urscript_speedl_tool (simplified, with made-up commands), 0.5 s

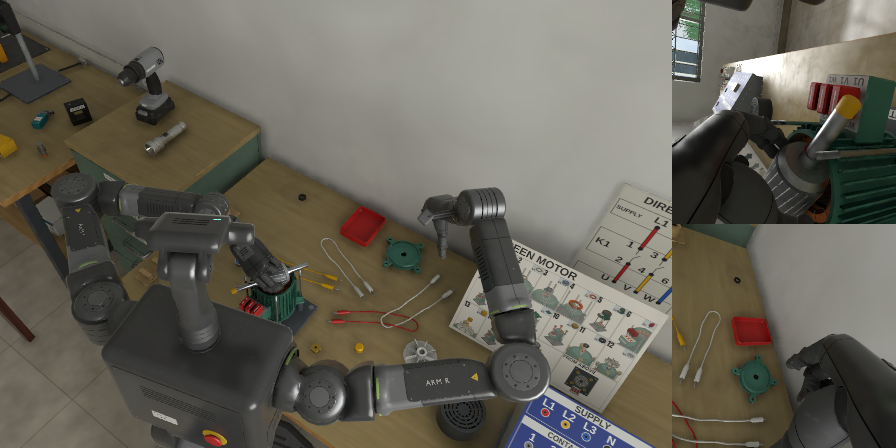R 267 875 754, 0 100 0, -27 0 96, 70, tips 15 -12 123, 16 101 125, 6 44 74, -10 40 66, -22 39 60. L -108 1038 742, 50 83 24, -43 0 90, 67, tips 15 -6 124, 23 -88 125, 6 -87 125, -10 -40 66, -21 -39 59. Base. Camera 1225, 4 75 66, 100 -5 0

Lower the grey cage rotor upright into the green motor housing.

right: speedl(in_tool([0.000, 0.000, 0.000, 0.00, 0.00, 0.00]), a=5)
right: rq_move(70)
right: set_thumb([0.000, 0.000, 0.000])
right: set_index([0.000, 0.000, 0.000])
right: set_middle([0.000, 0.000, 0.000])
right: set_ring([0.000, 0.000, 0.000])
right: set_little([0.000, 0.000, 0.000])
left: speedl(in_tool([0.007, 0.000, 0.009, 0.00, -0.01, -0.01]), a=5)
left: rq_move(79)
left: set_thumb([0.000, 0.000, 0.000])
left: set_index([0.000, 0.000, 0.000])
left: set_middle([0.000, 0.000, 0.000])
left: set_ring([0.000, 0.000, 0.000])
left: set_little([0.000, 0.000, 0.000])
set_base([0.000, 0.000, 0.000])
